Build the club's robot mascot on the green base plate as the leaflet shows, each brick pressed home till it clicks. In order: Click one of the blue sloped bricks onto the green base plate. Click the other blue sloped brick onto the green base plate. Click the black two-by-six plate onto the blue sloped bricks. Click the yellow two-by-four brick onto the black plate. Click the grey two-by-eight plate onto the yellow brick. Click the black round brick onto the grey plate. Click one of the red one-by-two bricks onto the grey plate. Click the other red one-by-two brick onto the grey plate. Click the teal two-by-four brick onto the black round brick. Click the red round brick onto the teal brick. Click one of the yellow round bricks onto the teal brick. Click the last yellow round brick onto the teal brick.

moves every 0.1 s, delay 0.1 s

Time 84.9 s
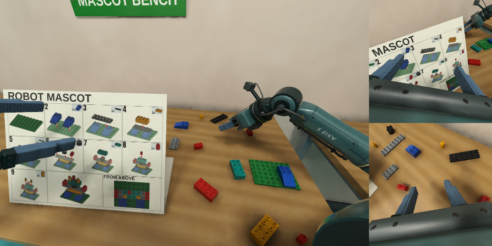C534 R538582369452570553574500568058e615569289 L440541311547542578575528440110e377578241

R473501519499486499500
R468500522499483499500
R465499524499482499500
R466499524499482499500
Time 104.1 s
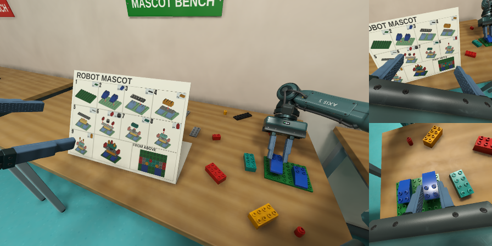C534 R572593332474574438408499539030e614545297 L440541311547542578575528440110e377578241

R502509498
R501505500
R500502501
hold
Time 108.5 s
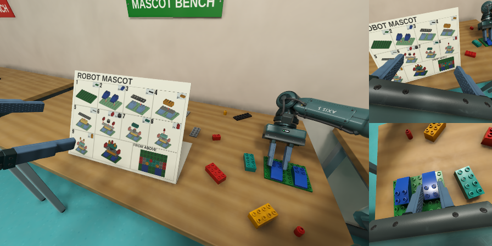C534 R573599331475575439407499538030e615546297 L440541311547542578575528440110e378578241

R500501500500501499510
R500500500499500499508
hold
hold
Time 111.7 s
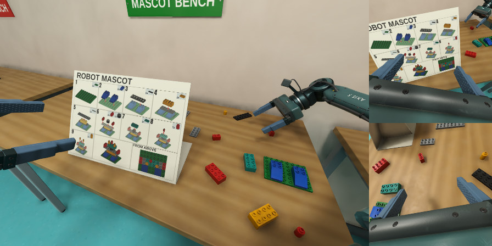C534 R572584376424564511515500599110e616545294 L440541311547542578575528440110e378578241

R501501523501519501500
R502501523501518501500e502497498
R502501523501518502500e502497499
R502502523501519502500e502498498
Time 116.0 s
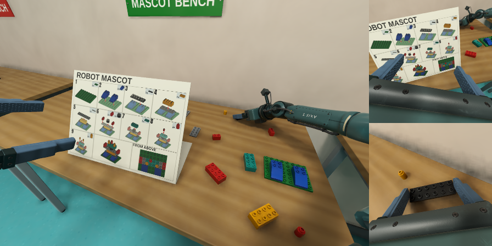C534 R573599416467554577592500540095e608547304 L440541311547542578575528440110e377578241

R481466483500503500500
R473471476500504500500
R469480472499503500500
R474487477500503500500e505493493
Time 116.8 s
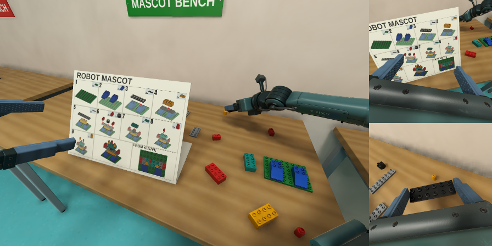C534 R557581402471554579594500534095e614538297 L440541311547542578575528440110e378578241

R500500500
R499500500500501500500
B500501499
R500500500 B500504494
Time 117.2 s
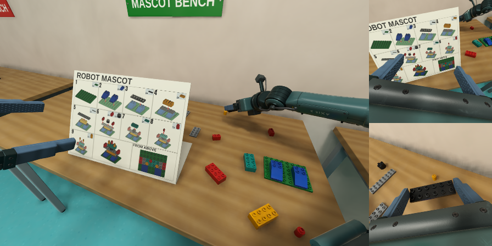C534 R557581402471554579594500534095e614538297 L440541311547542578575528440110e377578241

B499509487
B498514479
B497518472
B496522465
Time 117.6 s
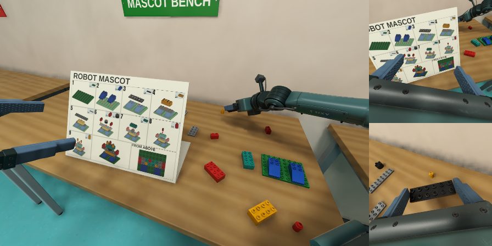C534 R557581402472554579594500534095e614538297 L440541311547542578575528440110e377578241

B496526459
B496530454
B496533449
B496535446
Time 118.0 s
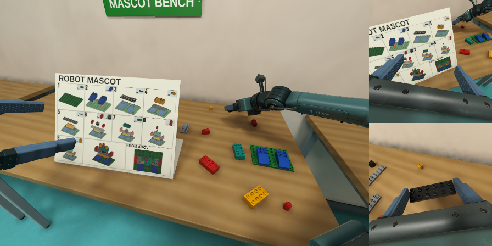C534 R557581402472554579594500534095e614538297 L440541311547542578575528440110e377578241

B496536444
B495537442
B495537441
B495537441
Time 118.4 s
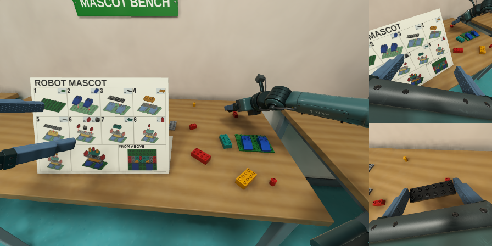C534 R557581402472554579594500534095e614538297 L440541311547542578575528440110e378578241

B496537442
B496536445
B496533449
B496530453
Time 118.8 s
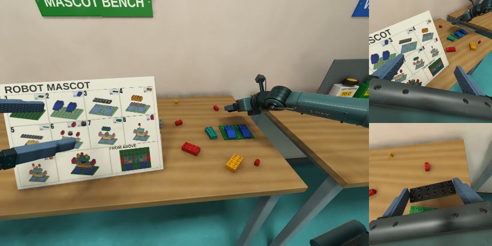C534 R557581402472554579594500534095e614538297 L440541311547542578575528440110e378578241

B496527457
B496524463
B497519470
B498515477
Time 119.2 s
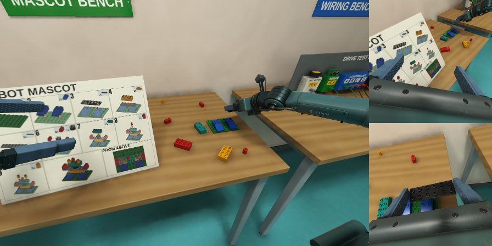C534 R557581402472554579594500534095e614538298 L440541311547542578575528440110e378578241

B498510484
B499505491
hold
hold
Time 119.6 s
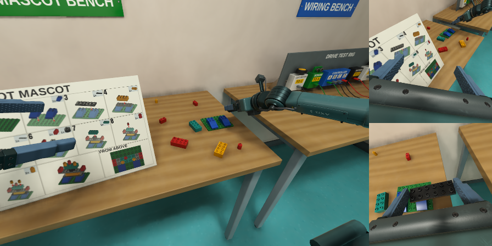C534 R557581402472554579594500534095e614538298 L440541311547542578575528440110e378578241

hold
hold
hold
R491506488500502500500
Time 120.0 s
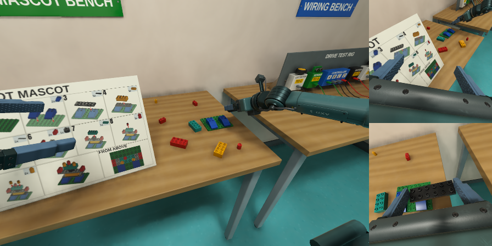C534 R557581402472554579594500534095e614538298 L440541311547542578575528440110e378578241

R481511476500504500500
R477513471500505500500
R478513472500504500500
R483510478500503500500
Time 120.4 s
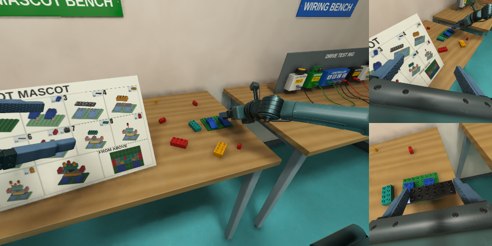C534 R549586392476554580596500529095e615540297 L440541311547542578575528440110e378578241

R488506485500502500500
R493503493500501500500
R498501498
hold
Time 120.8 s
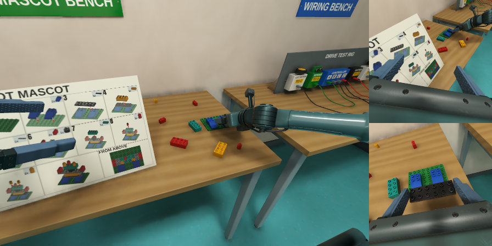C534 R545588387478554581597500526095e614542297 L440541311547542578575528440110e378578241

hold
hold
hold
R501501500
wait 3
R493500513
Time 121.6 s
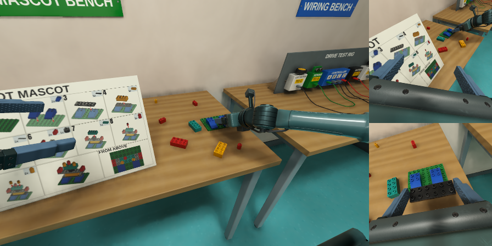C534 R545588387478554581597500526095e614542297 L440541311547542578575528440110e378578241

R487500525500499500500
R484502530e478494524
R486503529500499500500
R489505522500499500500
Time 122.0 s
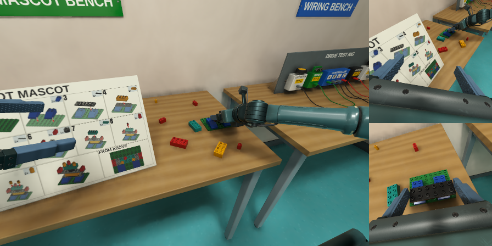C534 R541589395478555581596500527095e609541304 L440541311547542578575528440110e377578241

R493508513
R497507506
R499505502
R500503500
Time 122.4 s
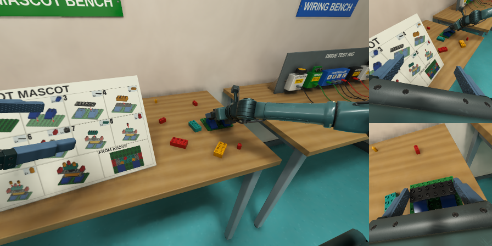C534 R537592402477555580596500528095e603541309 L440541311547542578575528440110e378578241

hold
hold
hold
R500502500
R499503500499499501500
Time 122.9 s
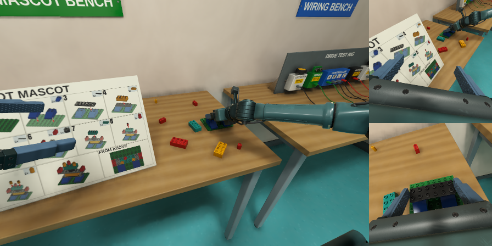C534 R537592402477555580596500528095e603542309 L440541311547542578575528440110e377578241

R499504501
R499504501
R500505500
R500506500
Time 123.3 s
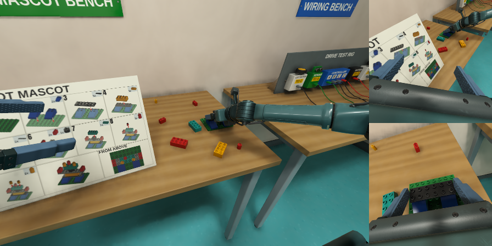C534 R537594403476555580596501529095e603542310 L440541311547542578575528440110e377578241

R500507500
R500510500
R501512500498500499500
R501514500
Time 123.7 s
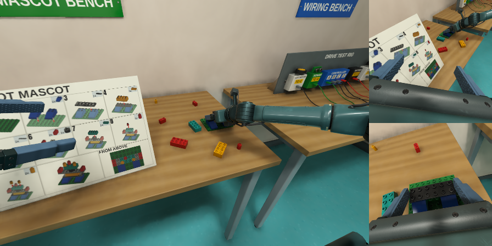C534 R537594403476554581596501529095e603543310 L440541311547542578575528440110e378578241

R501516500
R501518500
R501520500
R501519499496500499500
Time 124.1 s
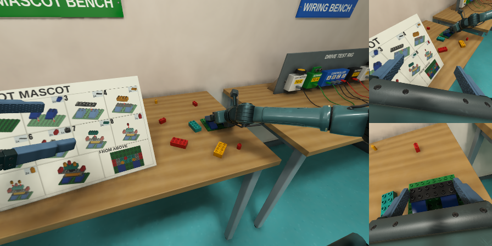C534 R537595403476554581596500529095e603543310 L440541311547542578575528440110e378578241

hold
hold
R501510499497500499500
R501502499497500499510
